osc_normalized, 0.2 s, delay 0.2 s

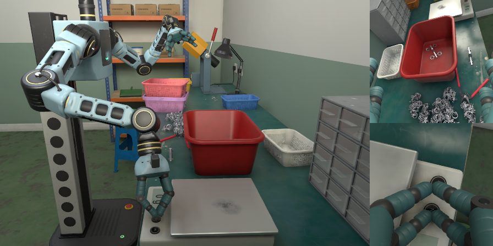R 348 -680 80, 11 -49 -86, -98 -22 0, 0, tips 19 -6 130, 19 8 131, -19 7 130, -19 -6 130. L 447 101 423, 22 -83 -52, -94 -4 -35, 112, tips 19 66 131, 19 -66 131, -19 -66 131, -19 66 131. Camera 384 -1240 487, 6 95 -32, 100 -6 0

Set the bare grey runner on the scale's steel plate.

[0.018, 0.288, 0.018, -0.001, -0.008, 0.173, 0.57, 0.000, -0.102, 0.009, 0.000, 0.101, 0.010, 0.000, 0.105, 0.011, 0.000, -0.102, 0.011, 0.000, 0.000, 0.000, 0.000, 0.000, 0.000, -1.00, 0.000, 0.000, 0.000, 0.000, 0.000, 0.000, 0.000, 0.000, 0.000, 0.000, 0.000, 0.000]
